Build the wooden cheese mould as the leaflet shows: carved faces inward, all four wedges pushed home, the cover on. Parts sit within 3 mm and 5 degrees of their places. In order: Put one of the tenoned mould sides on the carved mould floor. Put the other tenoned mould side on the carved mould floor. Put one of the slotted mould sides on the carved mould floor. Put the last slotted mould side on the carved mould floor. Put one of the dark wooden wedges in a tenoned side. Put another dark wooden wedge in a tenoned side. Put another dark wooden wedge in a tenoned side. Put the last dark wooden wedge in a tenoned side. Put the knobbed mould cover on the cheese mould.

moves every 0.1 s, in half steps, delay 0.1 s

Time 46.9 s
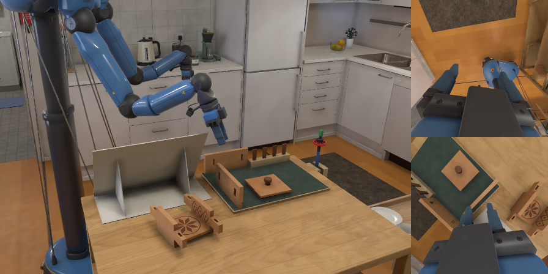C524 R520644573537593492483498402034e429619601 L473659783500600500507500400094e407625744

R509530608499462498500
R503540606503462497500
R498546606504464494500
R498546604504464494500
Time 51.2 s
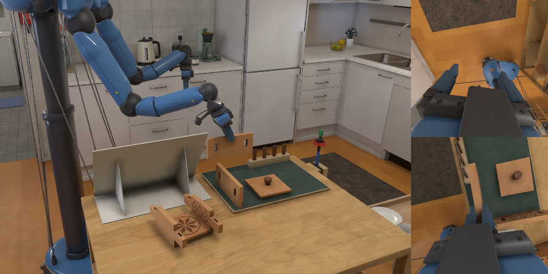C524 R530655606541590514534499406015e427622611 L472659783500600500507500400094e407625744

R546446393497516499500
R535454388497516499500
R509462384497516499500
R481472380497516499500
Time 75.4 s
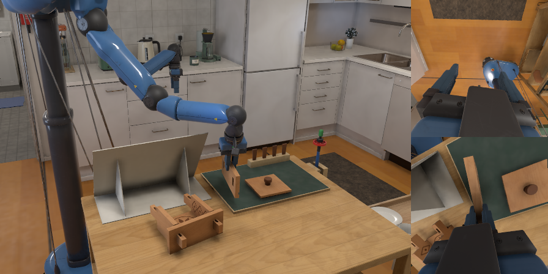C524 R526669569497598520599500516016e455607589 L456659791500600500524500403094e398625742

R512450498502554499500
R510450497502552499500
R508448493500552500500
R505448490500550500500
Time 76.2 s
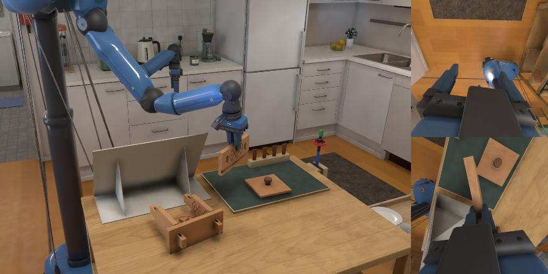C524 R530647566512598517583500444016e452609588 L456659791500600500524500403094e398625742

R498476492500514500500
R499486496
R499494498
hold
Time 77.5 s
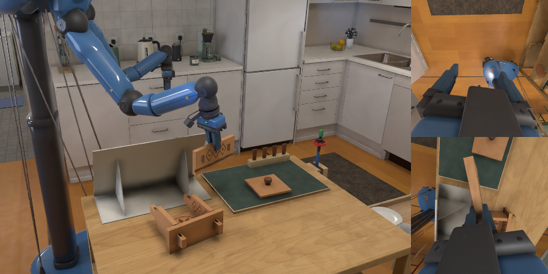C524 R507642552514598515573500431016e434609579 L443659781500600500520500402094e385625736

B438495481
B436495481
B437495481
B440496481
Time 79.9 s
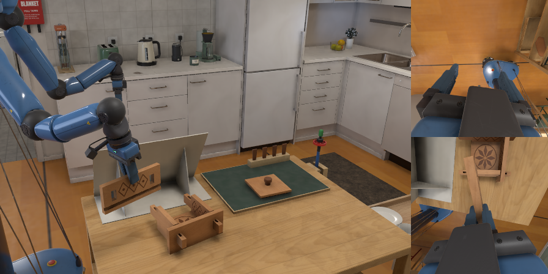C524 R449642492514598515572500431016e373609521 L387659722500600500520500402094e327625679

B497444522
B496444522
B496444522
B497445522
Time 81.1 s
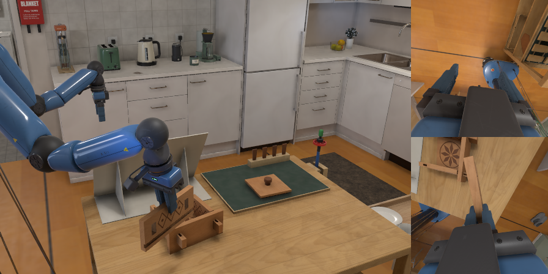C524 R480642457511598517584500445016e399609471 L377658672500600500537500407094e326625617

B498477509
B499483507
B499489504
B499494502
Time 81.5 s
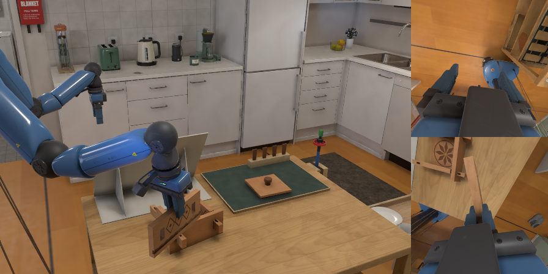C524 R485642453511598518585500447016e404609464 L376658665500600500539500408094e326625608

hold
hold
hold
hold
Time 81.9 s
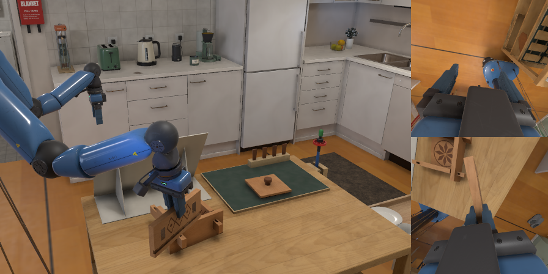C524 R485642453511598517585500447016e405609463 L376659664500600500540500408094e326625607

hold
R500500500
R495500516500502500500
R491500537499504498500
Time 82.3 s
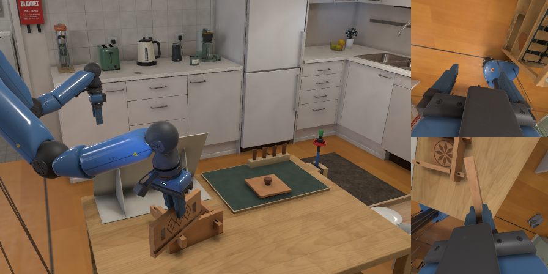C524 R485642453511598518585500447016e405609463 L376658664500600500540500408094e326625607

R488500561498506494500
R484500581499510492500
R476500596499514492500
R470502604500518494500
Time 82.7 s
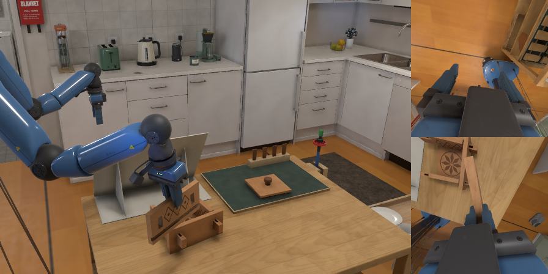C524 R482642468517597516581495442016e400614469 L376659664500600500540500408094e326625607

R462500605502520493500
R455496601506522492500
R453490589507522489500
R455482577508520487500
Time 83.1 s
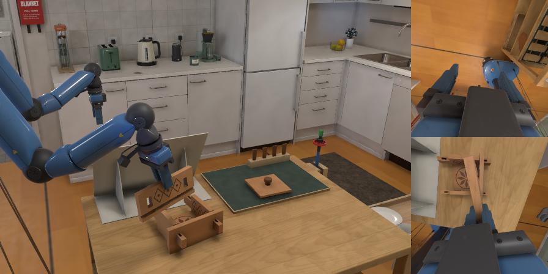C524 R473642491525596514570492429016e389622480 L376659664500600500540500408094e326625607

R456472567512518484500
R454464561513516481500
R444470562513514481500
R437484564513512488500
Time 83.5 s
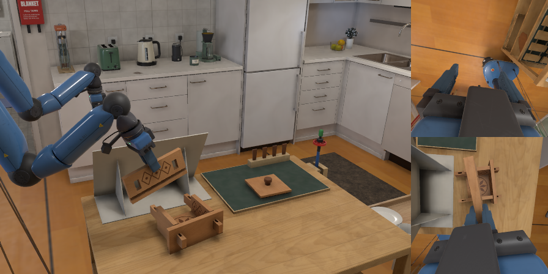C524 R462636506540590517558490419016e376628484 L376659664500600500540500408094e326625607

R434512557508508499500
R439540547502502514500
R448566534494500527500
R456584520490498535500
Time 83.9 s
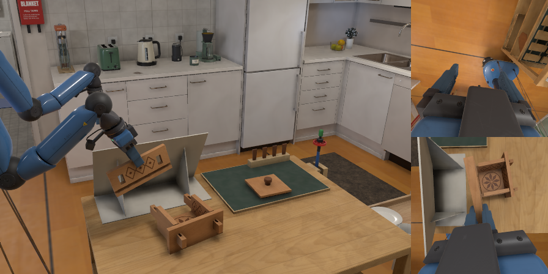C524 R448641518538591518554495416016e363631485 L375658664500600500540500408094e326625607

R468596512491498530500
R479600513493498523500
R488596521495500512500
R497586528
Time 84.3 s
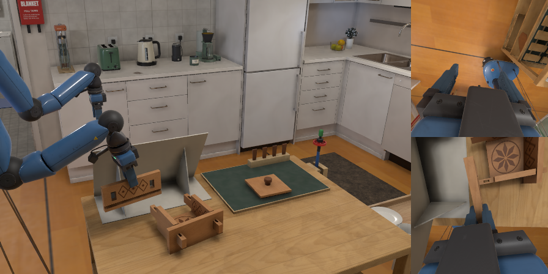C524 R442663521518598512555500417016e362632486 L376659664500600500540500408094e326625607

R500572525
R502560518
R503544510
R503528503
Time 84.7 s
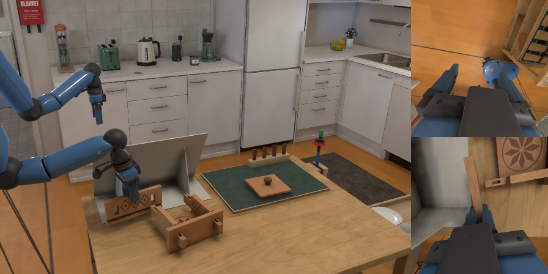C524 R442679526517598512555500417016e360632486 L376659664500600500540500408094e326625607

R500514500
hold
hold
hold
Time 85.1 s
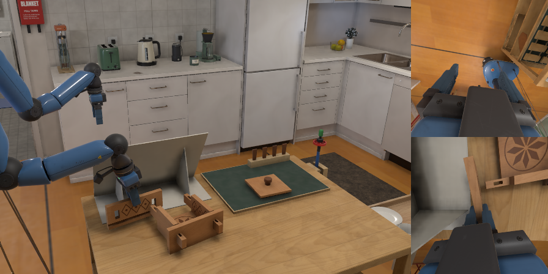C524 R442682526518598512555500417016e359632486 L376659664500600500540500408094e326625607

R516498510
R533500519
R541500523
R543502524
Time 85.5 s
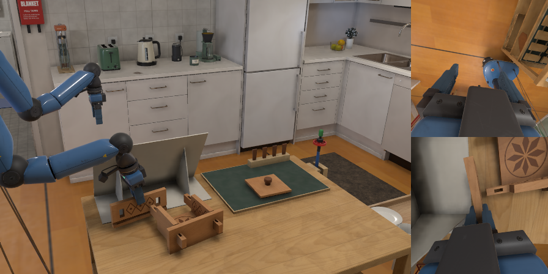C524 R447682529518598512555500417016e363631488 L375658664500600500540500408094e326625607

R544500526
R544500526
R541500523
R538498519
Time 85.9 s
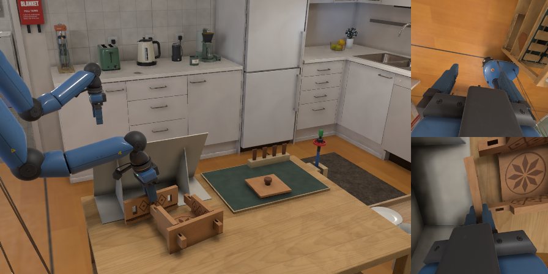C524 R457683535517598512555500417016e373628493 L376659664500600500540500408094e326625607

R531498517
R528500514
R525500511
R523498512
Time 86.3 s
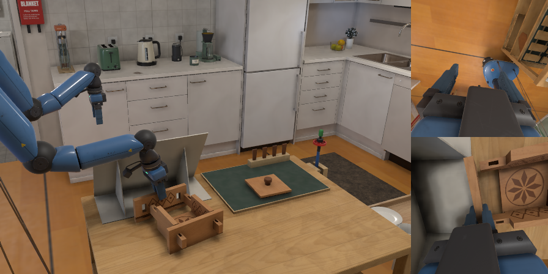C524 R464683538518598512555500417016e381624497 L376659664500600500540500408094e326625607

R523498512
R520498510
R512498505
hold
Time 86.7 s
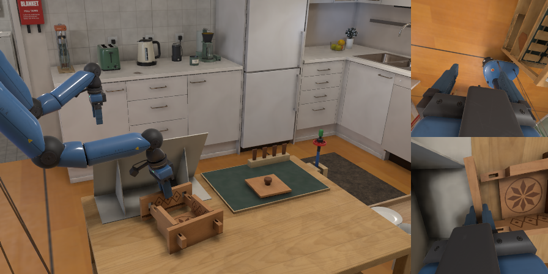C524 R469683541518598512555500417016e386621499 L376659664500600500540500408094e326625607

hold
hold
R501500497
R504504494
R503504497
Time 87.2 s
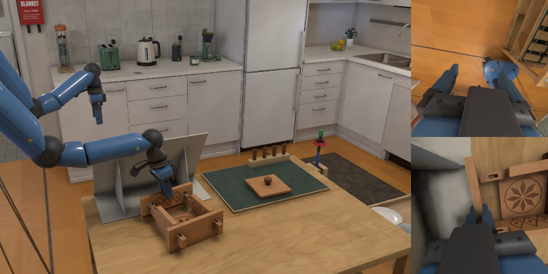C524 R469684541518598512555500417016e386621499 L376659664500600500540500408094e326625607

R501504497
R499506498
R499504498
R499502498
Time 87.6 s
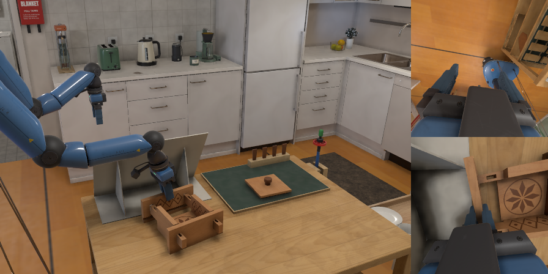C524 R470685540518598512555500417016e387621499 L376659664500600500540500408094e326625607

R503502495
R504502492
R506502487
R512502479
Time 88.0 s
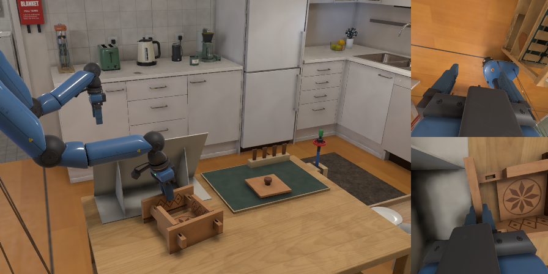C524 R470685539517598512555500417016e387620499 L375659664500600500540500408094e326625607

R517502474500500500500
R518500471
R518500471
R519500473
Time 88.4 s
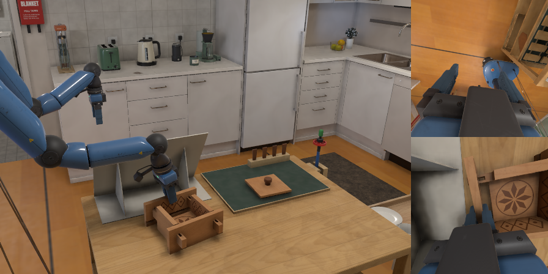C524 R473685534517598512555501417016e389620497 L376659664500600500540500408094e326625607

R515500476
R510500484
hold
hold
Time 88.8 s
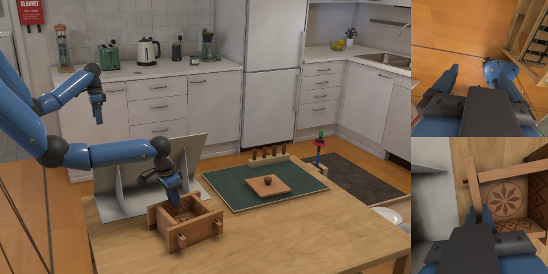C524 R476685529517598512555501417016e391619496 L376659664500600500540500408094e326625607

hold
R500500500500500500514
hold
hold
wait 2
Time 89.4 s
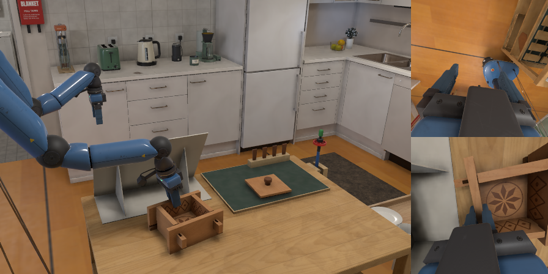C524 R476685529517598512555500417016e391619496 L376659664500600500540500408094e326625607

hold
hold
hold
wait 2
R500476500500500500494
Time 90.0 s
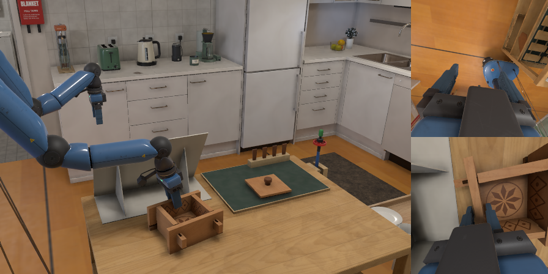C524 R477685529517598512555500417030e391619496 L376659664500600500540500408094e326625607

R500450500
R503426503500500494500
R506406506502500487500
R509388508504500480500
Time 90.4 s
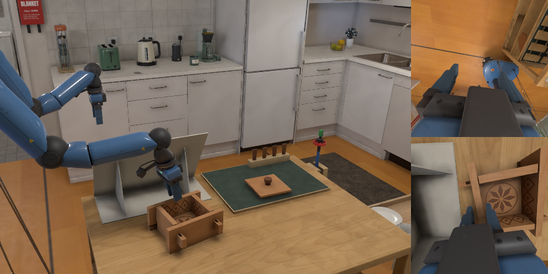C524 R477675530519597512555499417025e390620496 L376659664500600500540500408094e326625607

R510380505503502476500
R506376500503502478500
R503376495503500482500
R499384492501500489500
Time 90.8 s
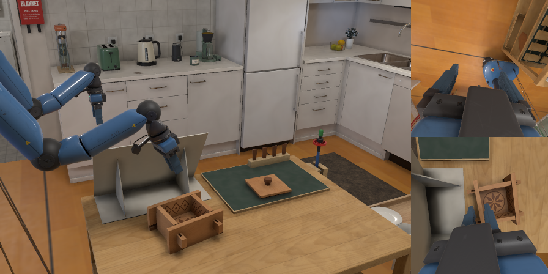C524 R479649531535592515554493416024e387621495 L376659664500600500540500408094e326625607

R500392494
R503408497
R506426498
R502448499
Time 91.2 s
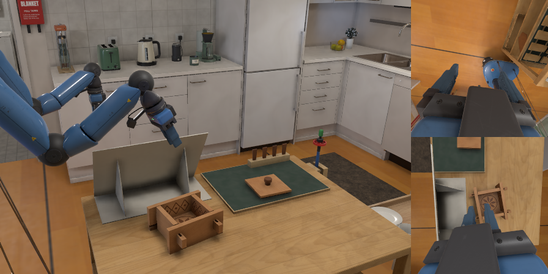C524 R478625529540590515554490416024e393617498 L376659664500600500540500408094e326625607

R496466499
R496484499
R498494501
hold
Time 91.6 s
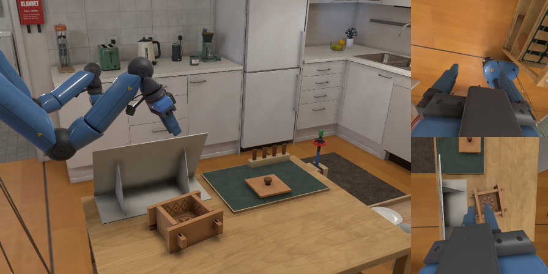C524 R478617529540591515554491416024e397615499 L376659664500600500540500408094e326625607

hold
hold
B500504498
B501510495
B502517491
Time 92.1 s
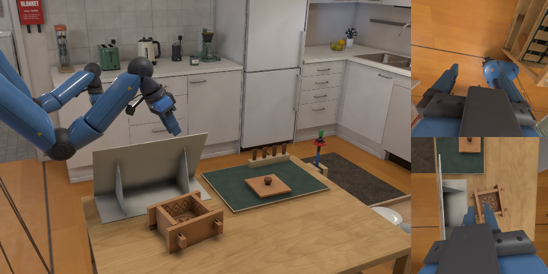C524 R478617529540591515553491416024e397615499 L376658665500600500539500408094e326625607

B503524487
B504531483
B504537480
B505542478
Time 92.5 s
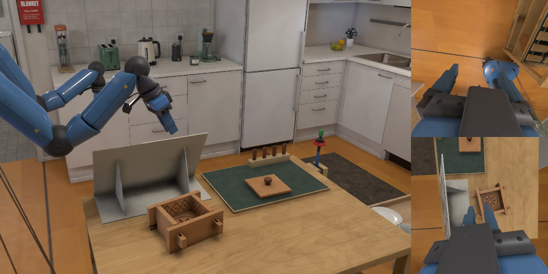C524 R475617533540591513549491414024e393615506 L379658673500600500535500406094e327625616

B506547475
B507552472
B507555470
B508558468
